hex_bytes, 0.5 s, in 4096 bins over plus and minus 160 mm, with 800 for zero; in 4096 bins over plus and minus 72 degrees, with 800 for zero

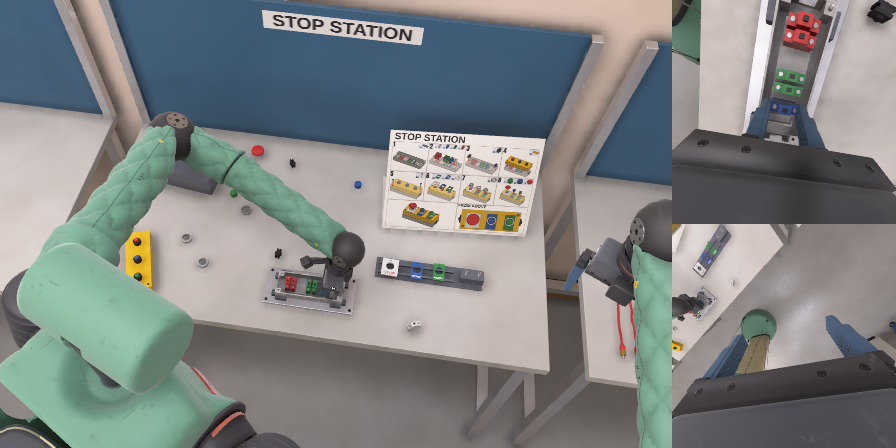R 442 875 424, 0 100 0, 80 0 -59, 110. L -5 1480 762, -25 97 3, 14 0 99, 35. Base. Camera 1525, 1 84 54, 100 -2 0

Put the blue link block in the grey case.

8008008008008008000008087F781F800800800C66800800800
